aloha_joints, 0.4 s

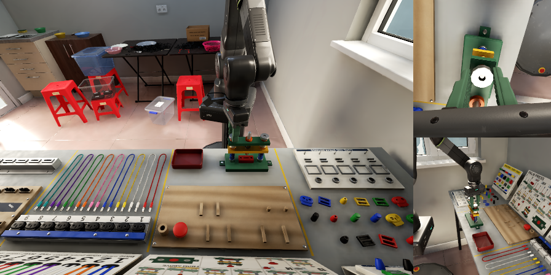R joints -26 29 105 0 46 85, 439 115 909, 0 0 -100, -85 -52 0, 28. Torso joints 435. Base. Camera 929 207 1318, -71 -28 -64, -33 94 -5
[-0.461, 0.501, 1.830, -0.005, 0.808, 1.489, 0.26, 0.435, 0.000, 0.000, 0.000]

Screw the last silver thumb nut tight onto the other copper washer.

[-0.464, 0.504, 1.829, -0.004, 0.811, 2.378, 0.00, 0.435, 0.000, 0.000, 0.000]
